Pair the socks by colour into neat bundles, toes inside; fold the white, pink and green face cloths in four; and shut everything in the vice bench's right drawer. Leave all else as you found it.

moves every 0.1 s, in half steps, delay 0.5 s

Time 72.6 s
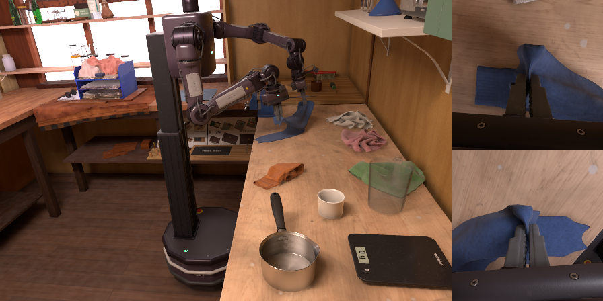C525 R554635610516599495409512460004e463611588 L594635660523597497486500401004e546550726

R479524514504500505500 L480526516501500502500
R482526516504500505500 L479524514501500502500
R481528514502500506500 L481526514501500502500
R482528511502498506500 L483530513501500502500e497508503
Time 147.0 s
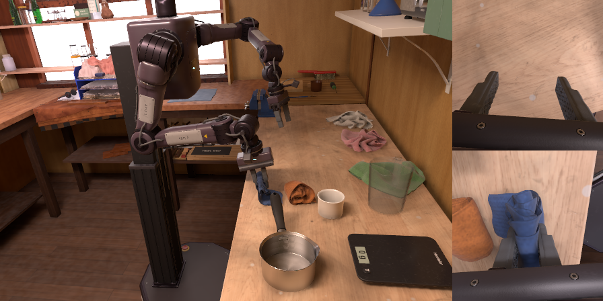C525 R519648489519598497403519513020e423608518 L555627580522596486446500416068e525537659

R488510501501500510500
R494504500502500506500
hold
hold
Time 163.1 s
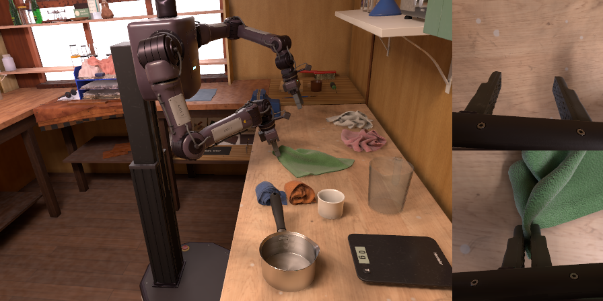C525 R544654562530595501503500400007e460610502 L580622620532594490470500405061e508536679

R457502508
R455502509
R455502509
R455502509
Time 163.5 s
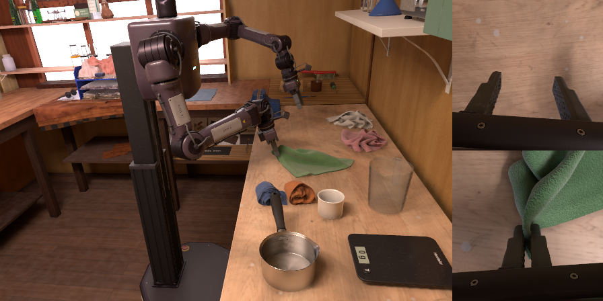C525 R542654563530595501503500400007e459610501 L580622620532594490470500405061e508536679

R462502506500498500500
R474502505
R484500502500500500508
R492496500
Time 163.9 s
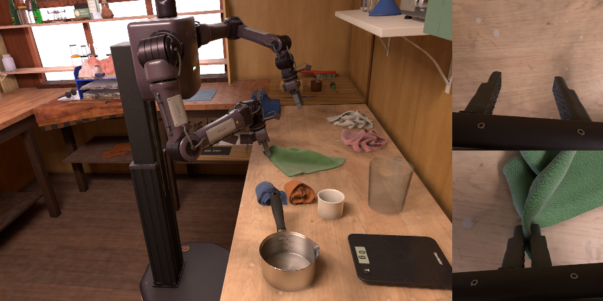C525 R534655565530595501503500400007e457610498 L580622620532594490470500405061e508536679

R497494497500500500523
R497494497
R495494497500500500533
hold
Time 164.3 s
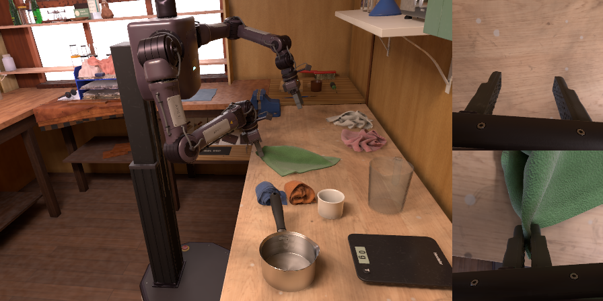C525 R527656566531595501504500400007e455609494 L580622620532594490470500405061e508536679

R498496499
hold
hold
hold
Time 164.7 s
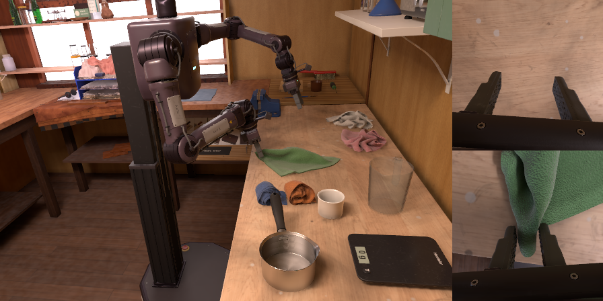C525 R527655566530595501504500400034e455609494 L580622620532594490470500405061e508536679

R497486497
R495470495
R493452491
R494442487501502502500
R496448472502508506500
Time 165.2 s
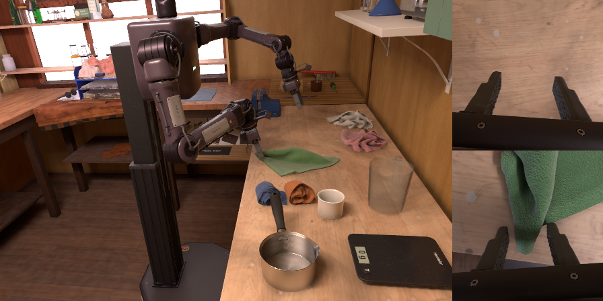C525 R527654566530595501504500400046e455609494 L580622620532594490470500405061e508536679

R496460457500514508500
R501476444500520508500e474500518
R507490436500524506500e477498513
R510496433500528506500e484500509
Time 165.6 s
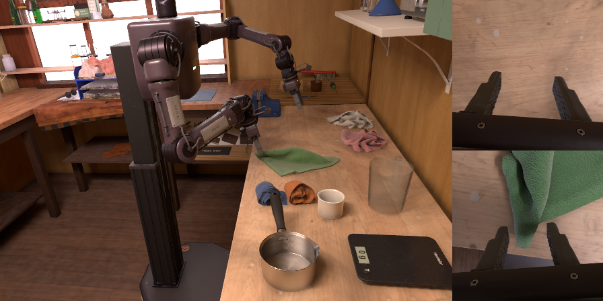C525 R526646565530595501504500400046e452610496 L580622620532594490470500405061e508536679

R510498433500528506500e490502507
R510498433502526506500e491502507
R511498437502526506500e494500508
R509498450501522504500
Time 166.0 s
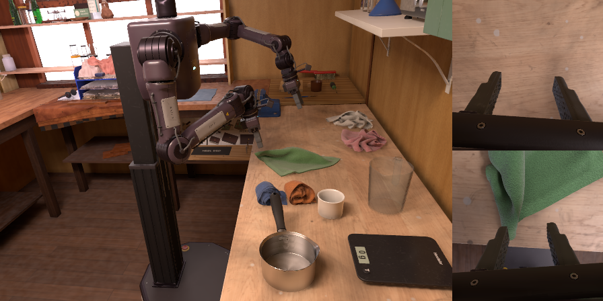C525 R526639555525597499491501400046e446610499 L580622620532594489470500405061e508536679

R506498463501516502500
R502500479
R500500492500502500500
hold
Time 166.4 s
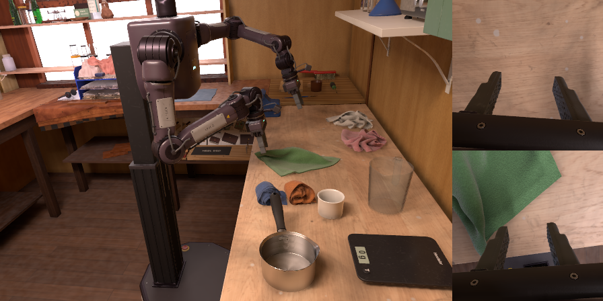C525 R529639542520598495473501404046e443611500 L580622620532594490470500405061e508536679

hold
R499500498 L501500487500504500497
R501500498500502500500 L504502476500508500496
R505502496501502502500 L509506456502516501500
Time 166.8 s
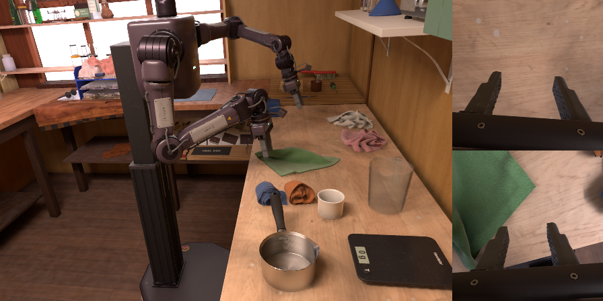C525 R531639534517598494462501408046e442611501 L580622620532594490470500405061e508536679

R510504497501502502500 L514510440502522501500e542498457
R513506496501502504500 L519512433501524502500e545498452
R517508493501504504500 L519512433501524502496
R517510495501504504500 L515516434502526501500
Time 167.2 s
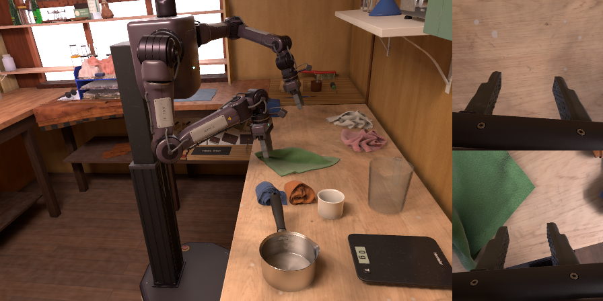C525 R531639534516598494461501408046e443611501 L581623618532594489467500406061e510536677

R515512494501504504500 L513518434502526499500
R515512494503504503500 L515518436500524500500
R515512496503504503500 L515518436500524500496
R513514496501504504500 L515520436500526500500
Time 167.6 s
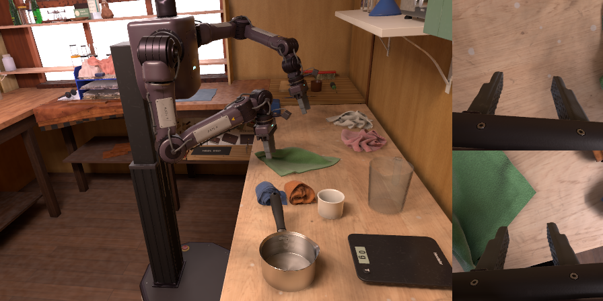C525 R534641533513599494459500409046e446611504 L585626604528595484451500413053e519536668

R513516494501504504500 L513522436500526500500e530506436
R511516495503502503500 L513522436500526500500
R510518497503502503500 L513522436500526500497
R508520498502502506500 L509526437500526500500
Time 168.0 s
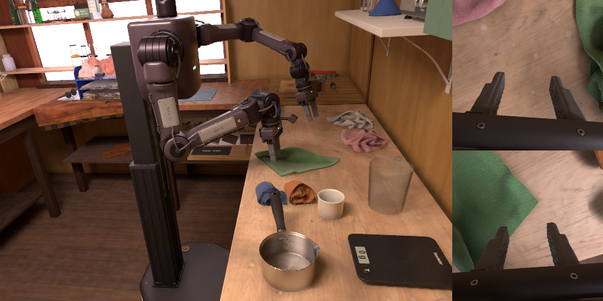C525 R538643532510599495456500410046e449611507 L589630590524595480435500424049e526539656

R506520498502500506500 L510526439499526498500
R505520496503500503500 L511530441499526498500
R503520497503500503500 L511532441500524500500
R502522499503500503500 L512536445502522499500
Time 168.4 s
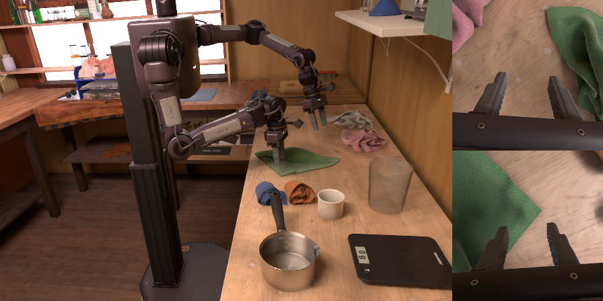C525 R541647531507600496455500411046e451611509 L592635577519595476422500437046e531540646

R502522499503500503500 L511542449502520499500
R501518498 L510548456500516500500
R500512500501500502500 L509550464499512498500
R498508501 L506538478499508498500e471546417
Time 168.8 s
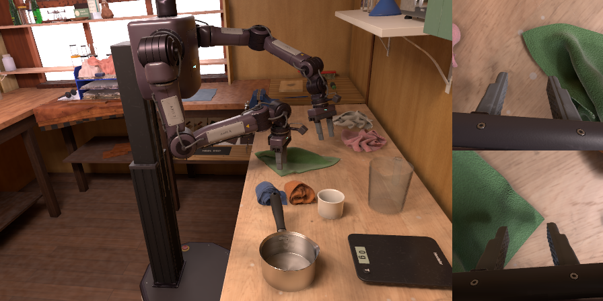C525 R543652531503600498454500411046e454611511 L595642564514595472411500454046e534544631

R496504501 L503520489e473534441
R496502501 L499504498499500498500e483520467
Le492510488
hold
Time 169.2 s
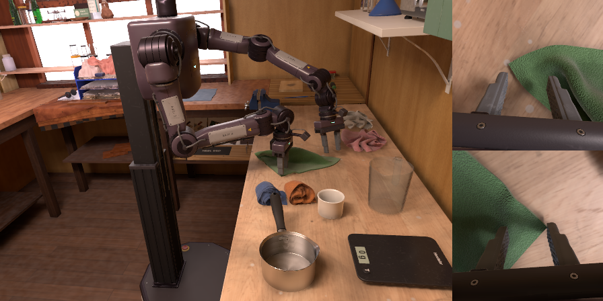C525 R544657531500600500454500411046e455610512 L598654552509595471405500468046e531555606

hold
hold
hold
L493498504
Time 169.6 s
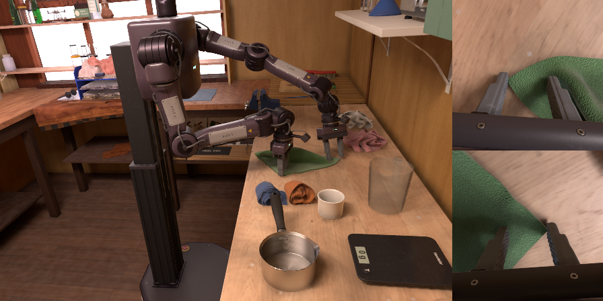C525 R544658531500600500454500411046e455611512 L600657550509595471405500470046e528559598

R499498502 L490496507
L490496507
hold
hold
hold
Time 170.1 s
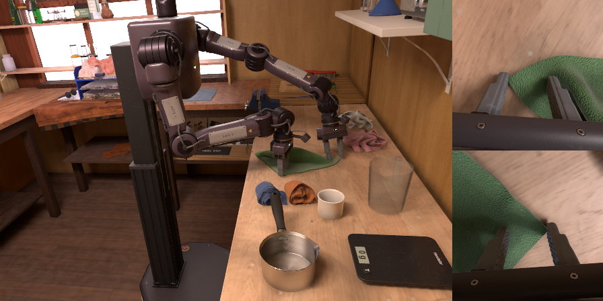C525 R544658531500600500454500411046e455611512 L600657550509595471405500470046e528559599

hold
R496502501 L494500502
R496506501 L494504502
R498508501 L494504500
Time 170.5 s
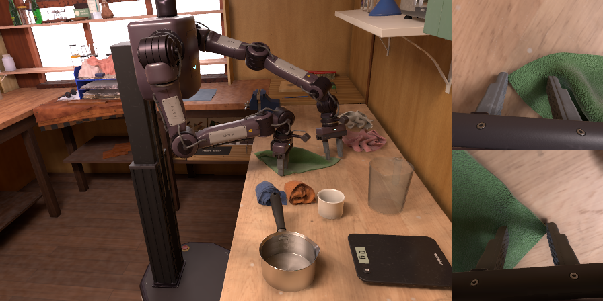C525 R544658531500600500454500411046e455611512 L599657551509595471405500470046e528558601

R500506500 L494504500
R498506501 L494504500500500500497
R498508501 L494506502
hold
R498506501501500502493 L494506502500500500492
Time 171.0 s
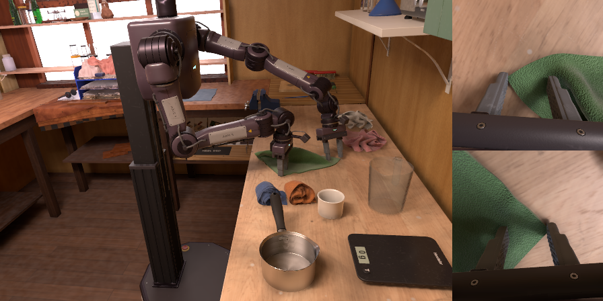C525 R544659531500600500454500411046e455611512 L599658551509595471405500470046e527560598

L492506500
R501508502498500501490 L494506502501500498493
R501506504 L492506502
R499506502499500502490 L493506504499500498493
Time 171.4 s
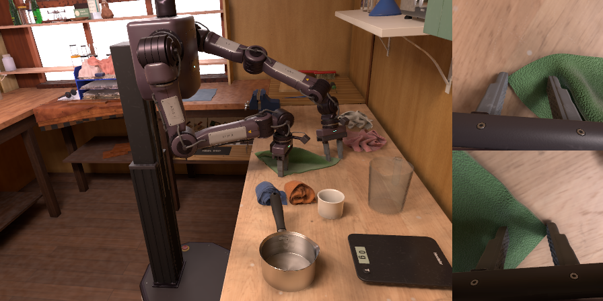C525 R544659531501600500454500411045e455611512 L599659550509595471405500470046e525562595

R499506502 L492506502
R499506502498500501493 L493506504502500499493
L490506503
R498506501500500500494 L492508502501500498493
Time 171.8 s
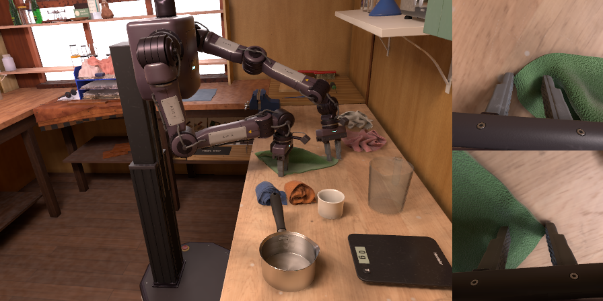C525 R544659532501600500454500411035e456611513 L599659550509595471405500470032e526561596

R499506502 L490506503
R499506504499500502495 L491506505500500500495
R499508504 L490506503
R499506502 L490506503
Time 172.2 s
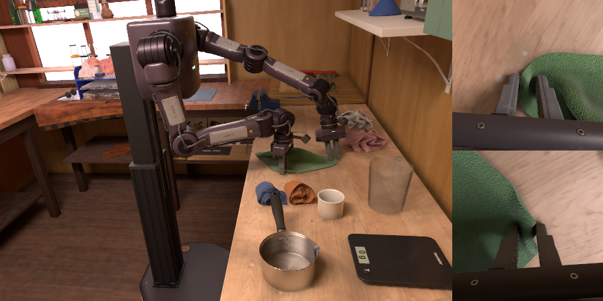C525 R545659532501600500454500411019e456610513 L598659549509595470405500470019e527561597

R499506504
R502506506 L490506503502500499495
L488508503
hold
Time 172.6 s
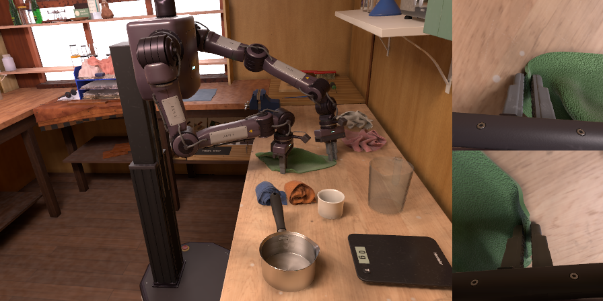C525 R545659533501600500454500411008e456610513 L597659549509595470404500471008e528560599

hold
hold
hold
hold
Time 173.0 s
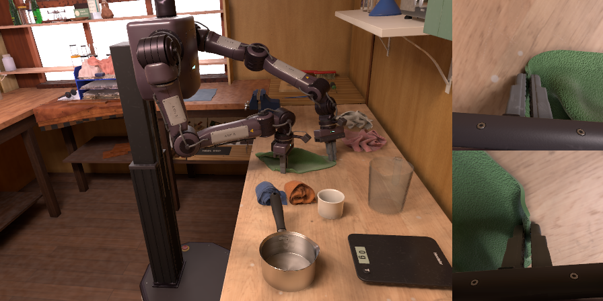C525 R545659533500600500454500411008e457610513 L597659549510595471404501470004e528559601

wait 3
R498498501499500498500 L493500506
R498486501498498494500 L493490506500498500500
R502464499494494487500 L496468509501498498500
R504444499491492484500 L497446511503498495500
R503440497491490482500 L497438513502496491500
R507446494492488479500 L497444513503494489500
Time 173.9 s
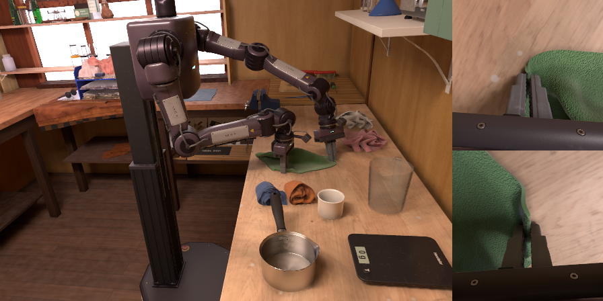C525 R545659533500600500454500411008e457610513 L597659549510595471404501470004e528559601

R509454493492484479500 L501452512504494486500
R510460491493482481500 L503460512508494485500
R512464490493482483500 L504464513510492483500
R512468490493482483500 L504466513509492481500
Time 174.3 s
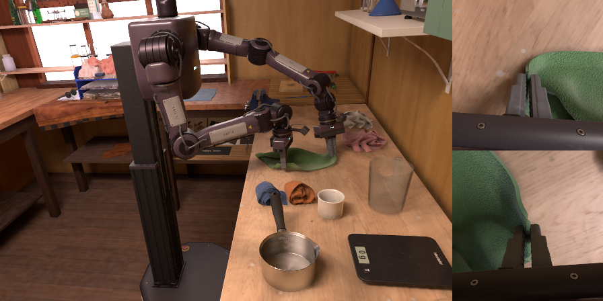C525 R546650533510599495458500409008e455611507 L597651551513595472405504469004e533551613

R512468490493482481500 L502468514509490481500
R512468490493482483495 L500468515511490480500e502480501
R513468488493480483500 L502466514512490482500e501478498
R515466487495480483500 L502466516510490485500e501480498
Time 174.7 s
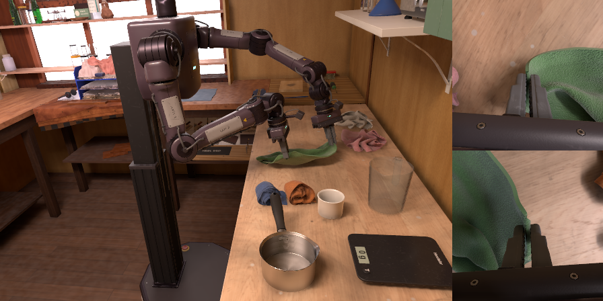C525 R549641532526596492470500405008e454610500 L598641553524594477408515465004e534545621

R517462487496480485500 L502462516508490485500e502480501
R517460487492480486500 L499460519506488486500e501480504
R520458490489480484500e510498491 L500456521500490485500
R521458488487480485500e516502489 L497458519498492484500
